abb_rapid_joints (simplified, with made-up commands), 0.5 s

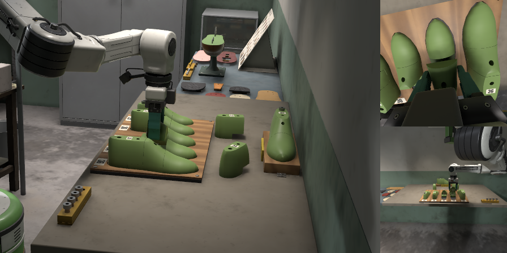R joints 1 74 -103 123 70 -88 72, 584 356 76, 0 0 -100, 79 -62 0, 60. Torso joints 474. Base. Camera 1854 -397 566, -79 53 -31, 55 84 5
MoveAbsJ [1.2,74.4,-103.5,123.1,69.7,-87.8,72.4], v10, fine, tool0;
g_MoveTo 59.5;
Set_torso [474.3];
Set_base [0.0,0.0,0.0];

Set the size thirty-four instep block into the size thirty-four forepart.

MoveAbsJ [0.9,72.8,-106.3,120.8,66.9,-85.5,71.5], v60, fine, tool0;
g_MoveTo 49.5;
Set_torso [475.2];
Set_base [-0.1,-0.1,0.0];
